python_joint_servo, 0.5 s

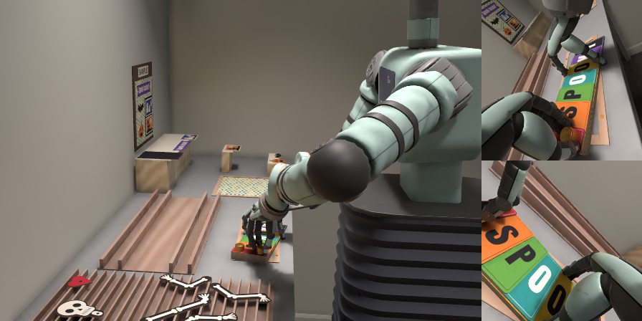R joints 25 15 -59 113 29 -122 115, 358 -21 9, 3 0 -100, 99 -16 3, 81, tips 12 -8 104, 17 85 105, 3 85 105. L joints 53 61 -82 125 43 -49 57, 358 118 30, 1 0 -100, -63 78 0, 15, tips 13 -26 104, 20 -53 105, 5 -52 105. Torso joints 282. Base. Camera 317 1202 505, 8 -97 -25, -100 -9 2
right.servo_j([0.434, 0.262, -1.033, 1.974, 0.509, -2.136, 2.013])
right.gripper.move(0.081)
right.move_thumb(0.012, -0.008, 0.104)
right.move_index(0.017, 0.085, 0.105)
right.move_middle(0.003, 0.085, 0.105)
left.servo_j([0.923, 1.070, -1.428, 2.190, 0.745, -0.862, 0.996])
left.gripper.move(0.015)
left.move_thumb(0.013, -0.026, 0.104)
left.move_index(0.020, -0.053, 0.105)
left.move_middle(0.005, -0.052, 0.105)
torso.move(0.282)
base.move(0.000, 0.000, 0.000)

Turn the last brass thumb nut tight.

right.servo_j([0.434, 0.262, -1.034, 1.968, 0.512, -2.131, 2.012])
right.gripper.move(0.066)
right.move_thumb(0.014, 0.010, 0.107)
right.move_index(0.017, 0.074, 0.107)
right.move_middle(0.003, 0.082, 0.106)
left.servo_j([1.289, 1.066, -1.802, 2.051, 1.190, -0.393, 0.181])
left.gripper.move(0.001)
left.move_thumb(0.013, -0.031, 0.103)
left.move_index(0.019, -0.050, 0.104)
left.move_middle(0.005, -0.050, 0.104)
